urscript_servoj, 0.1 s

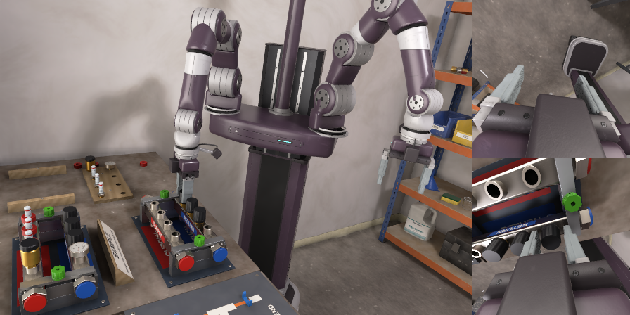R joints -6 17 51 94 -1 18 52, 383 -157 99, 0 0 -100, -71 -70 0, 44. L joints 52 11 15 126 0 28 -52, 242 417 226, 0 0 -100, 0 -100 0, 94. Torso joints 768. Base. Camera 1235 276 600, -88 -29 -36, -35 93 10
servoj([-0.0987, 0.2978, 0.8917, 1.6404, -0.0104, 0.3080, 0.9042]) # right
rq_move(136) # right
servoj([0.9009, 0.1980, 0.2648, 2.1906, 0.0041, 0.4892, -0.9047]) # left
rq_move(0) # left
set_torso([0.768])
set_base([0.000, 0.000, 0.0000])

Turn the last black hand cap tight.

servoj([-0.0991, 0.3004, 0.8849, 1.6464, -0.0078, 0.3058, 0.4047]) # right
set_base([0.000, 0.000, 0.0001])
